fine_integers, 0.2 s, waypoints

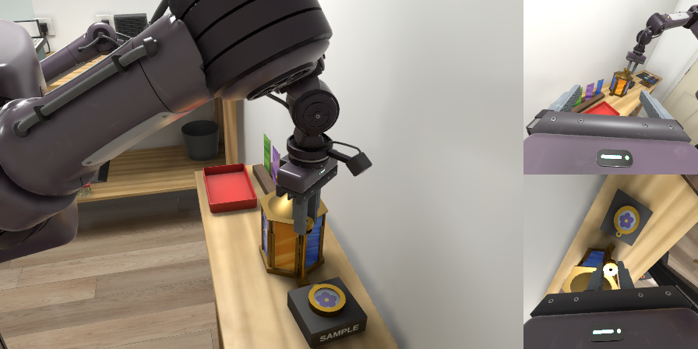R 474 -168 1003, 0 0 -100, -90 -44 0, 24. L 428 298 1106, 41 -90 -14, -89 -42 17, 110. Base. Camera 148 -655 1449, 38 76 -52, 89 -45 -1
47416,-16794,100318,26623,-16625,14,2419,42764,29806,110606,16825,-8898,13083,11000,0,0,0

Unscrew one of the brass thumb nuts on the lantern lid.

47445,-16915,100313,29333,-11165,-13,3519,42792,29772,110614,16829,-8910,13089,11000,-42,-78,-1
